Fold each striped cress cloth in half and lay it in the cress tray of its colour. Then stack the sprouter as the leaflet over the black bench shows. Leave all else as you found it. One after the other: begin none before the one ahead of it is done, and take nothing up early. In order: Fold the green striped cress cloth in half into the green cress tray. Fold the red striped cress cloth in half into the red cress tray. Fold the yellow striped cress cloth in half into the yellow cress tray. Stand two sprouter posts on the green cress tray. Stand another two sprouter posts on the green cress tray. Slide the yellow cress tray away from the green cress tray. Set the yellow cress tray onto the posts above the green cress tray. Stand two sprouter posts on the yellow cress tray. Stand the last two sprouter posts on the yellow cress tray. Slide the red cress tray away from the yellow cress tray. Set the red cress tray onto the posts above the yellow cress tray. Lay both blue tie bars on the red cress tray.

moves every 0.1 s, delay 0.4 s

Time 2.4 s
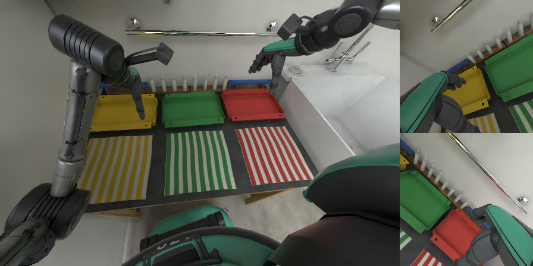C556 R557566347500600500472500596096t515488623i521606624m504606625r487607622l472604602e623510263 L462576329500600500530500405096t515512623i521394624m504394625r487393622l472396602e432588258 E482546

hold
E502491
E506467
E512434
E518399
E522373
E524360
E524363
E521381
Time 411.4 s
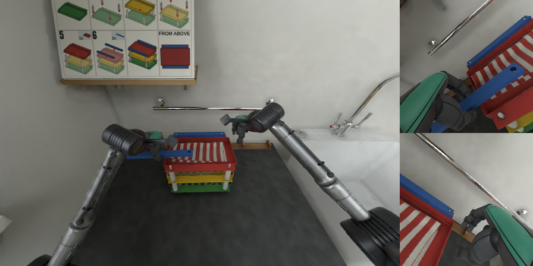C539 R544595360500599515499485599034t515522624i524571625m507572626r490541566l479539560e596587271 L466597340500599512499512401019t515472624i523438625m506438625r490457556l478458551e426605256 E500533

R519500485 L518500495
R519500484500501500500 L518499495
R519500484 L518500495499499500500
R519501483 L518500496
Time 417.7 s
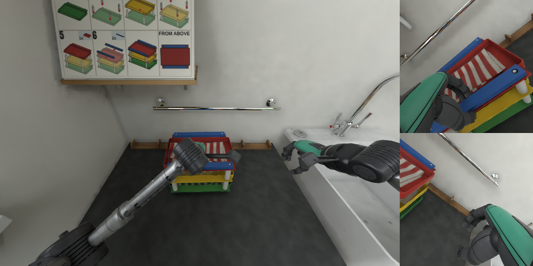C539 R580596325500599514501486599034t515522624i524571625m507572626r490541566l479539560e622575223 L502604332501600509499509400024t514475625i523436626m506437624r490457556l478458551e435601269 E500533

Lm500502500r500500504
Lr500500502l500500502
Lr500500502
hold
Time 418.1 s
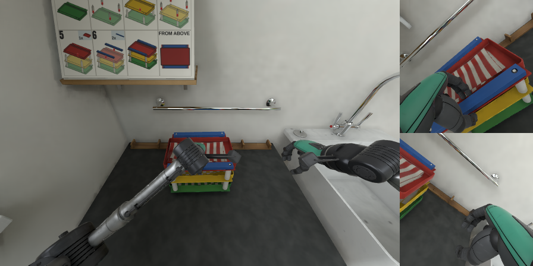C539 R580596325500599514501486599034t515522624i524571625m507572626r490541566l479539560e622575223 L502604332501600509499509400036t515479624i523429626m506427625r490458560l478460554e435601269 E500533

Lr500500501l501500501
L500499500r500501501
L500496500
L500491500r500501501l500501501
L500488500
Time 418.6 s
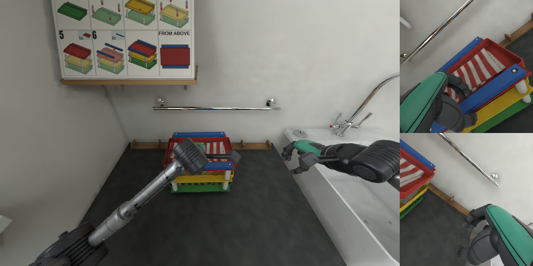C539 R580596325500599514501486599034t515522624i524571625m507572626r490541566l479539560e622575223 L502604332501600509499509400034t515478625i523429626m506429625r490459565l478460558e435601269 E500533

L500486500
L499486500
Rt500497500i500503500m500502499 L499486500t500502500i500497500m500498500
Rt500492500i500508500m500508499 L497489500501500500500t500508500i500492500m500492500
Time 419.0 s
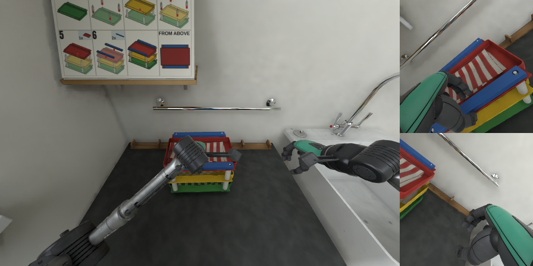C539 R580596325500599514501486599034t515522624i524571625m507572626r490541566l479539560e622575223 L502602332501600509499509400034t515478625i523429626m506429625r490460566l479461560e436601269 E500533

Rt500487500i500513500m500513500 L494490500503500500500t500513500i500487500m500487500
Rt500484500i500516500m500516500 L488491499503500500500t500516500i500484500m500484500
Rt500482500i500517500m500517500 L483492498503500501500t500517500i500483500m500483500
Rt500484500i500517500m500517500 L479494498503500501500t500518499i500483499m500482500
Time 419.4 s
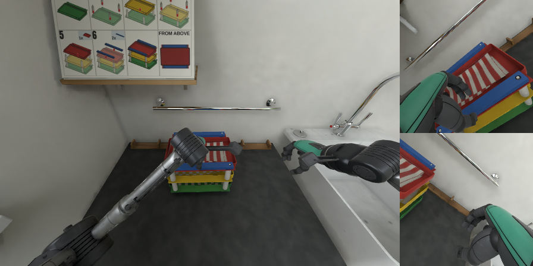C539 R580596325500599514501486599037t515521625i524573625m507573625r490541566l479539560e622575223 L502597332501600509499509400037t515479625i523427626m506427625r490460566l479461560e437599272 E500533

Rt500484498i500515499m500516500 L478495498503500500500t500516498i500487499m500484500
L479497498503500500500t500511498
L482498498i500495499m500495500e482498493
L489499499
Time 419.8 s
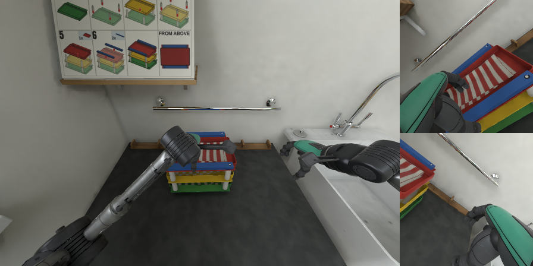C539 R580596325500599514501486599078t515501625i524594625m507593625r490541566l479539560e622575223 L497593332500599513499513401077t515499625i523407626m506407625r490460566l479461560e434599271 E500533

L496499500501500500500
L500500500
hold
hold
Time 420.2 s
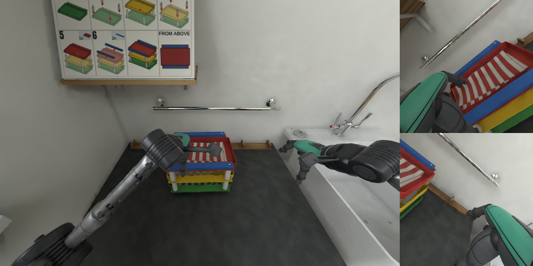C539 R580596325500599514501486599096t515488623i524606624m507606625r490541566l479539560e622575223 L489592331500599517499517401096t515512623i524395625m506394625r490460566l479461560e427599268 E500533

hold
B498500500
B491500500
B478500500
B463499500
B451499500
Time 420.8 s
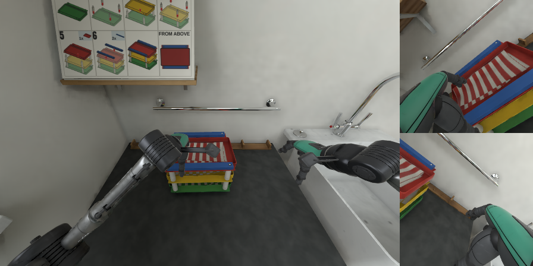C539 R580596325500599514501486599096t515488623i524606624m507606625r490541566l479539560e622575223 L488592331500598517499517402096t515512623i524394624m506394626r490460566l479461560e426599268 E500533

B442499501
B437499501
B435498501
B437499500
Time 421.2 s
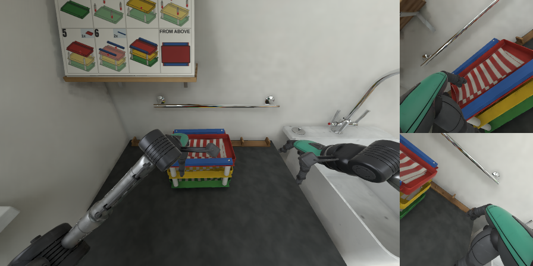C539 R580597325500599514501486599096t515488623i524606624m507606625r490541566l479539560e622574221 L489593331500599517499517401096t515512623i524394624m506394626r490460566l479461560e426599266 E500533

B441499500
B450499500
B462499500
B476500500
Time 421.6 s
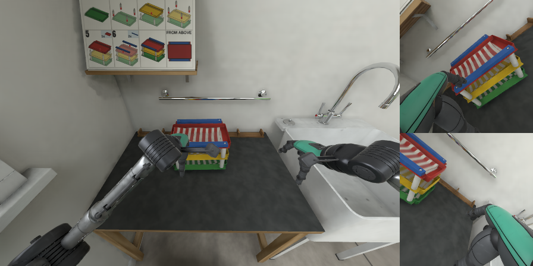C538 R580596325501599514501486599096t515488623i524606624m507606625r490541566l479539560e622575223 L489592331501598517499517402096t515512623i524394624m506394626r490460566l479461560e426599268 E500533

hold
hold
hold
hold
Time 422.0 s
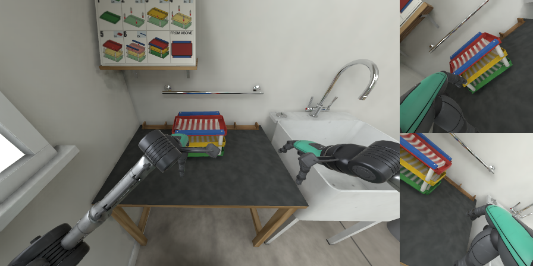C538 R580596326500599515501485599096t515488623i524606624m507606625r490541566l479539560e622575225 L489592332500598518499518402096t515512623i524394624m506394626r490460566l479461560e426599269 E500533

hold
hold
hold
hold
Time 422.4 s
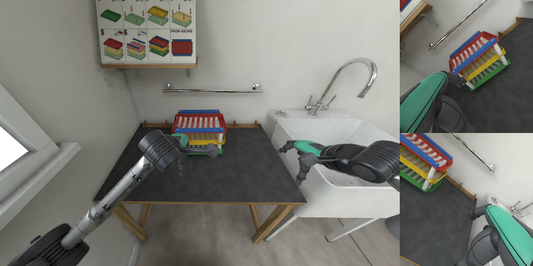C539 R580597325500599514501486599096t515488623i524606624m507606625r490541566l479539560e622575222 L489593331500599517499517401096t515512623i524394624m506394626r490460566l479461560e426599267 E500533

hold
hold
hold
hold
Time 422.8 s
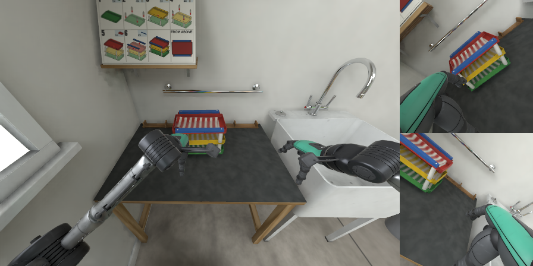C538 R580596325500599515501485599096t515488623i524606624m507606625r490541566l479539560e622575223 L489592331500598518499518402096t515512623i524394624m506394626r490460566l479461560e426599268 E500533

hold
hold
hold
hold
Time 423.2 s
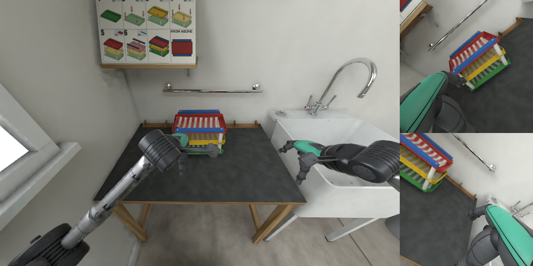C539 R580596325500599514501486599096t515488623i524606624m507606625r490541566l479539560e622575223 L489592331500598517499517402096t515512623i524394624m506394626r490460566l479461560e426599268 E500533

hold
hold
hold
hold
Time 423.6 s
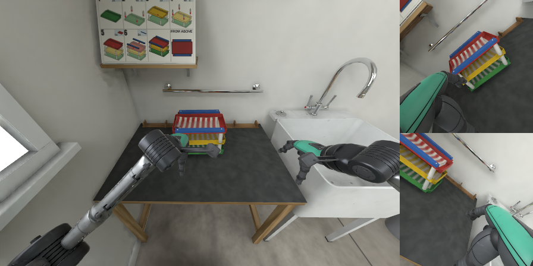C539 R580596325500599514501486599096t515488623i524606624m507606625r490541566l479539560e622575223 L489592331500598517499517402096t515512623i524394624m506394626r490460566l479461560e426599268 E500533

hold
hold
hold
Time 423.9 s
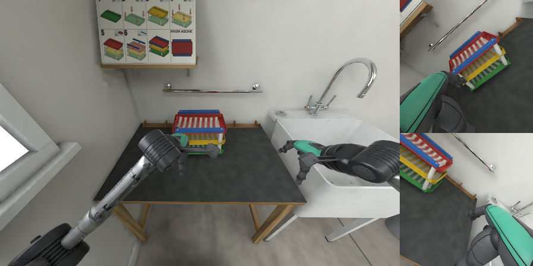C539 R580596325500599514501486599096t515488623i524606624m507606625r490541566l479539560e622575223 L489592331500598517499517402096t515512623i524394624m506394626r490460566l479461560e426599268 E500533

hold
hold
hold
hold
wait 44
done
